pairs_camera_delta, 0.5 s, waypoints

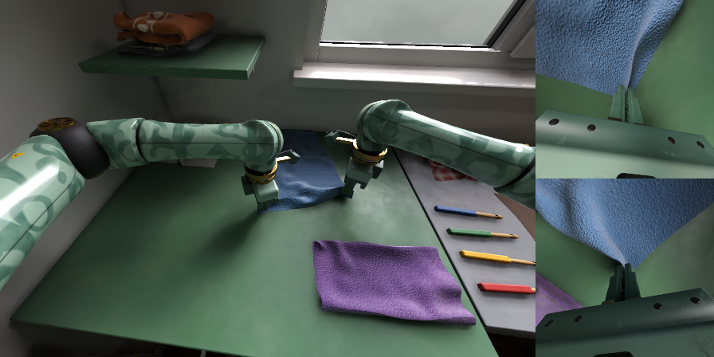R 220 29 520, -1 66 75, 42 -68 60, 3. L -12 72 507, 1 67 74, 29 70 -65, 2. Base. Head 5 48. Camera 1198, 0 -67 -74

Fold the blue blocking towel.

R: position x=+8 y=-32 z=-30 rotation rx=+3.4 ry=-4.0 rz=-5.6 grip=+3 | L: position x=+8 y=-55 z=-30 rotation rx=+3.9 ry=+4.5 rz=+5.5 grip=-2 | base forward=+0 left=+0 turn_left=+0.0
